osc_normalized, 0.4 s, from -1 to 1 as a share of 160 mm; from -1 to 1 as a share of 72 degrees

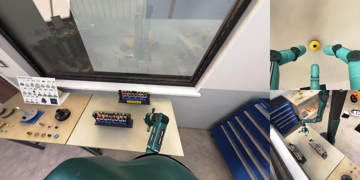R 424 122 917, 0 0 -100, -26 -97 0, 41, tips 0 -29 152, 25 14 152, -25 15 153. Base. Head 34 46. Camera 97 45 1679, 57 39 -72, 56 -83 0

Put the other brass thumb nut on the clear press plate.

[-0.001, 0.000, -0.123, 0.000, 0.000, 0.000, 0.44, 0.000, 0.000, 0.000, 0.000, 0.000, 0.000, 0.000, 0.000, 0.000, 0.000, 0.000, 0.000, 0.000, 0.000]
